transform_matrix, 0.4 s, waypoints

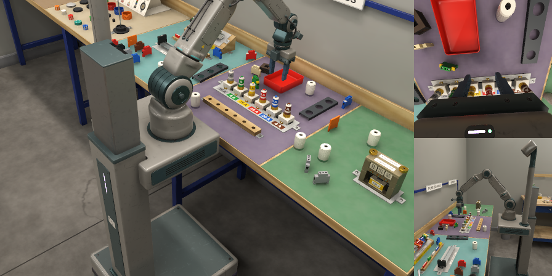R 597 8 119, 1 0 -100, 1 -100 0, 56. Base. Camera -608 -948 968, 52 59 -62, 77 -64 3
matrix: 1.000 0.009 0.008 0.597 0.009 -1.000 0.003 0.008 0.008 -0.003 -1.000 0.119; gripper: 0.056
base: 0.000 0.000 0.000

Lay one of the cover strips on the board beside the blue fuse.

matrix: 1.000 0.012 0.013 0.663 0.012 -1.000 0.000 -0.124 0.013 0.000 -1.000 0.116
